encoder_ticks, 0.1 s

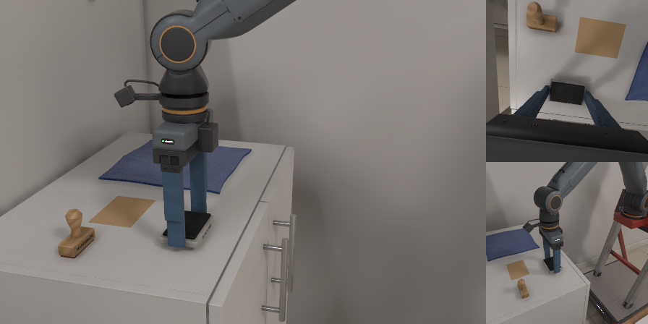R joints -12 34 90 0 57 13, 710 137 24, 0 0 -100, -1 -100 0, 89. Torso joints 489. Camera 468 794 390, 22 -91 -36, -97 -24 1
1909,2434,3067,2050,2691,2190,89,489

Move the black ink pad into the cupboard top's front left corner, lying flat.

1909,2422,3058,2050,2712,2191,79,489
